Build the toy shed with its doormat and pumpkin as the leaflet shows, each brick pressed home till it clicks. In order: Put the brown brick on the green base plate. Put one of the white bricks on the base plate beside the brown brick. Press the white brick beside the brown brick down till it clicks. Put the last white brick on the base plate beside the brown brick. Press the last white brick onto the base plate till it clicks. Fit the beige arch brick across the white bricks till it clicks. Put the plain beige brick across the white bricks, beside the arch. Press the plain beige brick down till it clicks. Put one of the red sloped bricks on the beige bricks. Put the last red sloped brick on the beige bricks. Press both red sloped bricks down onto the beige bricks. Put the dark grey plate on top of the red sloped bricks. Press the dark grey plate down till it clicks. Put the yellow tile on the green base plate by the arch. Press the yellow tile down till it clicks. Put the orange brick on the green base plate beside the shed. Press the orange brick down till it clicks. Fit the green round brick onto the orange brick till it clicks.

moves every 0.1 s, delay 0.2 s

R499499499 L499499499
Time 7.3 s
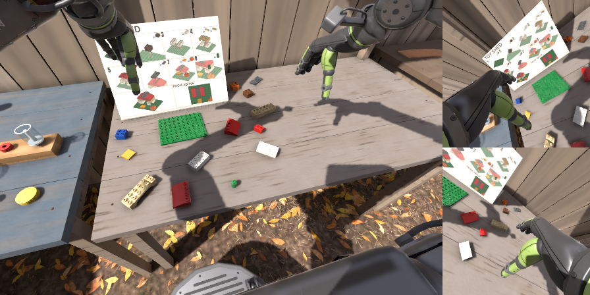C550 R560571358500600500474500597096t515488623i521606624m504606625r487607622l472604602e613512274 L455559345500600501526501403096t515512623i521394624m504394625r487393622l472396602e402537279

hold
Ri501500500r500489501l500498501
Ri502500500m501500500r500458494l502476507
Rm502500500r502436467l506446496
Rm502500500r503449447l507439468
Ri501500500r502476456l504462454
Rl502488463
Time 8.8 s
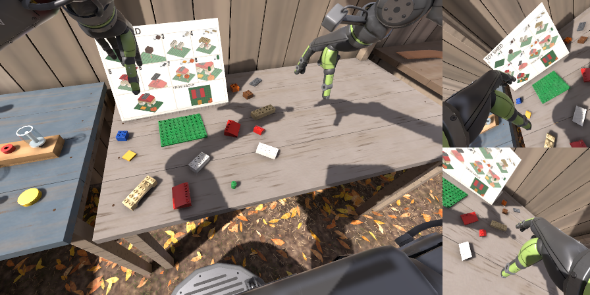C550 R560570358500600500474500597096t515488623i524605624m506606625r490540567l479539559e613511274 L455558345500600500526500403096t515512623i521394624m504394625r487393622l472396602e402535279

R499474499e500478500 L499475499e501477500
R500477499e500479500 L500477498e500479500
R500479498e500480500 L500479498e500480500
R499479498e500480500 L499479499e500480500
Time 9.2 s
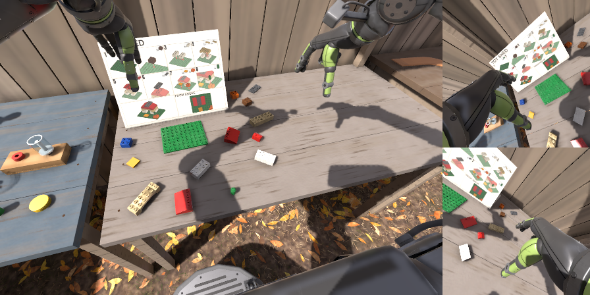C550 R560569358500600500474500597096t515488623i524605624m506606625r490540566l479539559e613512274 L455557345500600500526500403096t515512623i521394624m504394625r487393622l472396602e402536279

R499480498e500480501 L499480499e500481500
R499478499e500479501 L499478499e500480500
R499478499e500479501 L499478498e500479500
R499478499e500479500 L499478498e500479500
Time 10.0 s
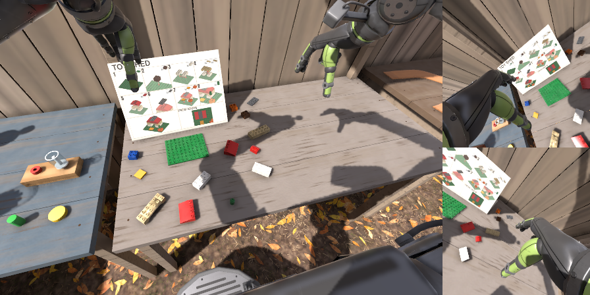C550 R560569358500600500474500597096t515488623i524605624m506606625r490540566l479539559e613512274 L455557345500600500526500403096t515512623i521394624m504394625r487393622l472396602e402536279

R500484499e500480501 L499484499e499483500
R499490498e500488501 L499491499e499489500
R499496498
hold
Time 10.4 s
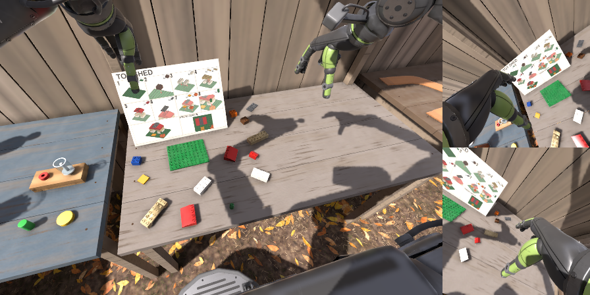C550 R561570358500600500474500597096t515488623i524605624m506606625r490540566l479539559e613512274 L455558345500600501526501403096t515512623i521394624m504394625r487393622l472396602e402536279

hold
hold
hold
B501499502
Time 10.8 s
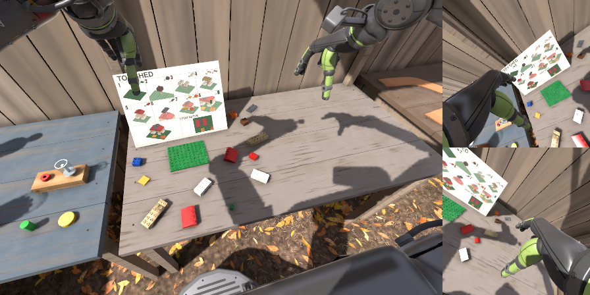C550 R560571357500600500474500597096t515488623i524605624m506606625r490540566l479539559e613512274 L455559345500600500526500403096t515512623i521394624m504394625r487393622l472396602e402536279

B504493509
B510483521
B517473534
B523465544
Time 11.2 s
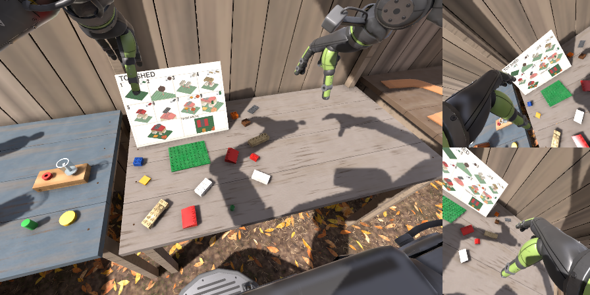C550 R561570358501600501474499597096t515488623i524605624m506606625r490540566l479539559e615513276 L455559346500600501526501403096t515512623i521394624m504394625r487393622l472396602e403537280

B528459553
B532453561
B534449567
B536447570
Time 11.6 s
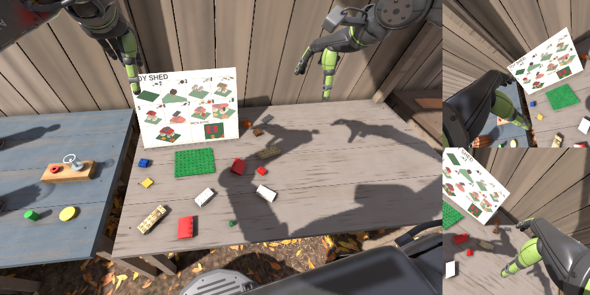C550 R561571358500600501474500597096t515488623i524605624m506606625r490540566l479539559e612513270 L455559345500600501526501403096t515512623i521394624m504394625r487393622l472396602e401537280

B537447571
B537448569
B535450566
L498499498 B531454560
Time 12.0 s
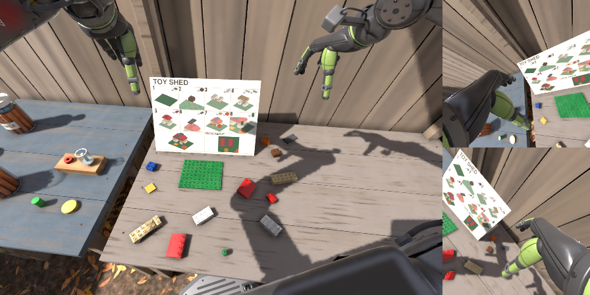C550 R560571358500600500474500597096t515488623i524605624m506606625r490540566l479539559e611512269 L455559345500600500526501403096t515512623i521394624m504394625r487393622l472396602e400537279

B526460553
B522467543
B516476532
B510485520
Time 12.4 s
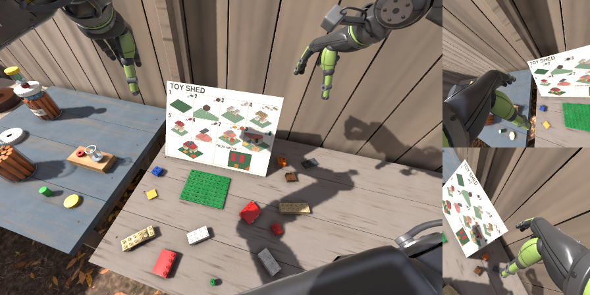C550 R560571357500600500474500597096t515488623i524605624m506606625r490540566l479539559e612512273 L455559344500600500526500403096t515512623i521394624m504394625r487393622l472396602e400536277

hold
hold
hold
hold
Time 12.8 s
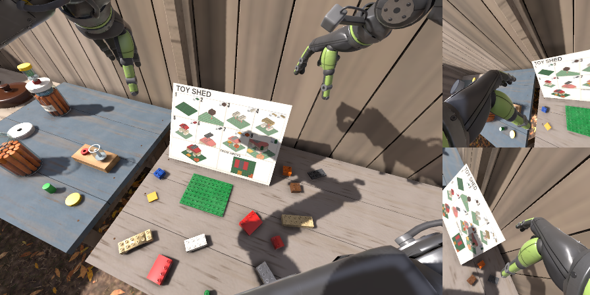C550 R560571357500600500474500597096t515488623i524605624m506606625r490540566l479539559e612512272 L455559344500600500526500403096t515512623i521394624m504394625r487393622l472396602e400536277

hold
hold
hold
hold
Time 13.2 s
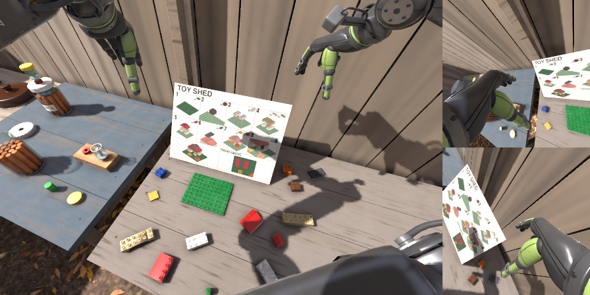C550 R561571358500600500474500597096t515488623i524605624m506606625r490540566l479539559e613512274 L455559345500600500526500403096t515512623i521394624m504394625r487393622l472396602e402536279

hold
hold
hold
R501499499
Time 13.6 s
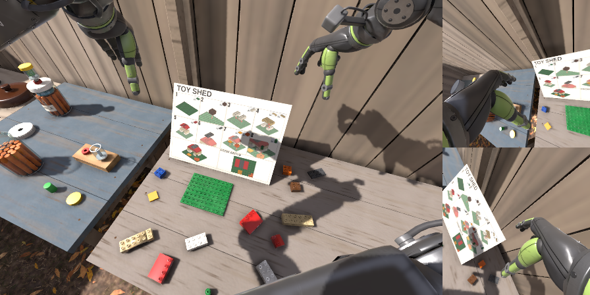C550 R560570357500600500474500597096t515488623i524605624m506606625r490540566l479539559e613512274 L455559345500600500526500403096t515512623i521394624m504394625r487393622l472396602e402536279

R505499497
R510499495
R514500492499499500500
R517500490499498500500e512512489
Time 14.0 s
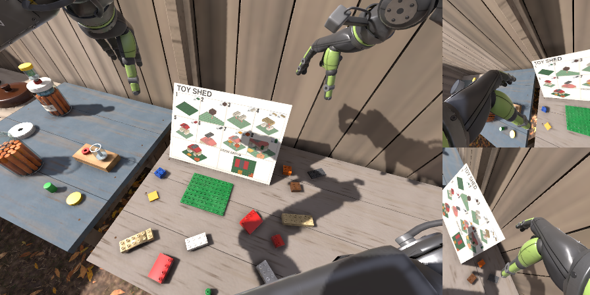C550 R562571357500600500474500597096t515488623i524605624m506606625r490540566l479539559e614513273 L455559345500600500526500403096t515512623i521394624m504394625r487393622l472396602e402536278

R519502488499497500500e513514487
R518505486499496500500
R515508485498494501500
R511510484497492501500
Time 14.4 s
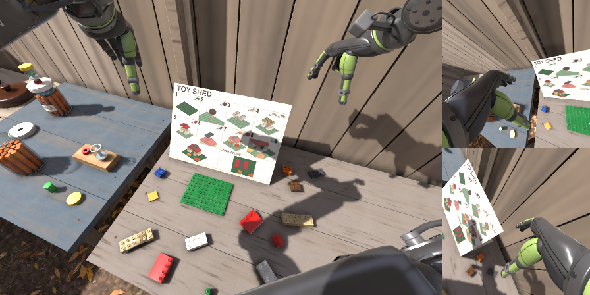C550 R570572353500600499471501596096t515488623i524605624m506606625r490540566l479539559e620519268 L455559345500600500526500403096t515512623i521394624m504394625r487393622l472396602e402536279

R506512483497490501500e513531494
R499513484498487502500e512536497
R492513485499484502500e509537502
R486513485499482502500e505535507
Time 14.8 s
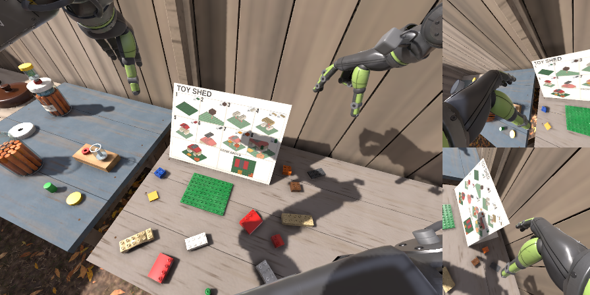C550 R574577346498600495458504591096t515488623i524605624m506606625r490540566l479539559e626531264 L455559345500600500526500403096t515512623i521394624m504394625r487393622l472396602e401536279

R480511486499480502500e503535511
R476509488501479501500e500532516
R474506490502479500500
R474504490502479500500
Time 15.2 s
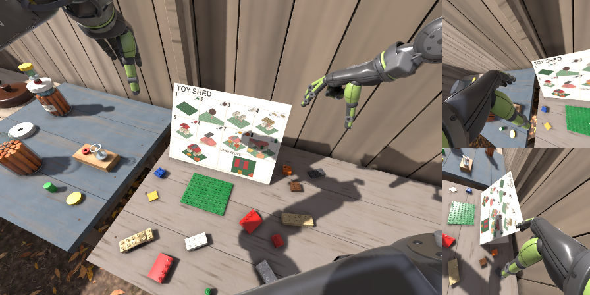C550 R567583341496600493434502575096t515488623i524605624m506606625r490540566l479539559e629547266 L455559345500600500526500403096t515512623i521394624m504394625r487393622l472396602e401536279

R475502491503480500500e494518519
R477500492503482499500e493511517 Le500498500
R480498493503485499500e494509515
R484498493503488499500e494508513
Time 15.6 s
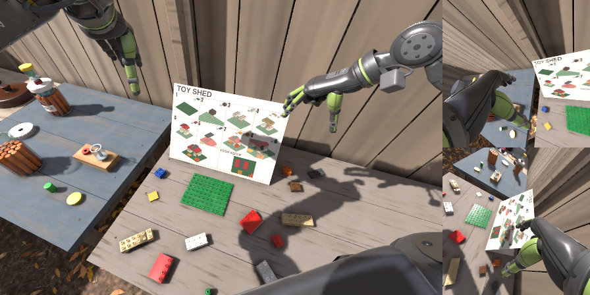C550 R555586337499600497412500548096t515488623i524605624m506606625r490540566l479539559e626559276 L455559345500600500526500403096t515512623i521394624m504394625r487393622l472396602e401537278

R488498495502491499500e495504511
R493498497501495500500e496502507
R497498498
R499499498500499500500
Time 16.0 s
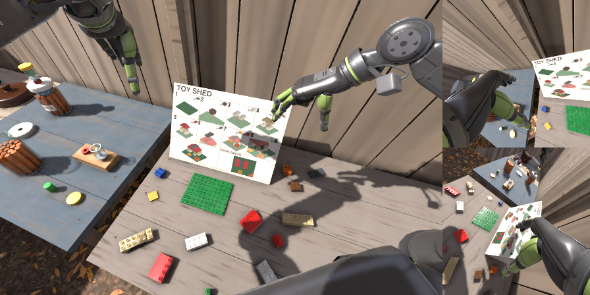C550 R550585336500600500407500536096t515488623i524605624m506606625r490540566l479539559e624560280 L455559345500600500526500403096t515512623i521394624m504394625r487393622l472396602e402536278

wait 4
R499498498
hold
R499498498
R499498498
